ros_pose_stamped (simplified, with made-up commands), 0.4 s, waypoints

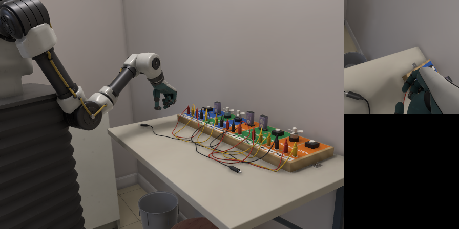R 497 -238 930, -11 -5 -99, 99 9 -11, 12, tips 17 28 107, 17 66 108, 6 44 74, -10 40 66, -21 39 59. Base. Camera -428 -1030 1261, 75 60 -28, 62 -79 -5
pose: {position: {x: 0.4969, y: -0.2380, z: 0.9301}, orientation: {x: -0.671, y: -0.739, z: 0.054, w: 0.025}}
gripper: {position: 0.0118}
thumb: {thumb_x: 0.0174, thumb_y: 0.0281, thumb_z: 0.1065}
index: {index_x: 0.0174, index_y: 0.0659, index_z: 0.1077}
middle: {middle_x: 0.0062, middle_y: 0.0439, middle_z: 0.0738}
ring: {ring_x: -0.0096, ring_y: 0.0403, ring_z: 0.0662}
little: {little_x: -0.0211, little_y: 0.0391, little_z: 0.0593}
base: {forward: 0.0000, left: 0.0000, turn_left: 0.000}

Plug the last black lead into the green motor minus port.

pose: {position: {x: 0.4685, y: -0.1859, z: 0.8935}, orientation: {x: -0.588, y: -0.783, z: -0.111, w: 0.172}}
gripper: {position: 0.0120}
index: {index_x: 0.0170, index_y: 0.0660, index_z: 0.1079}
middle: {middle_x: 0.0060, middle_y: 0.0441, middle_z: 0.0732}
ring: {ring_x: -0.0097, ring_y: 0.0403, ring_z: 0.0664}
little: {little_x: -0.0208, little_y: 0.0393, little_z: 0.0592}
base: {forward: 0.0001, left: 0.0000, turn_left: 0.000}
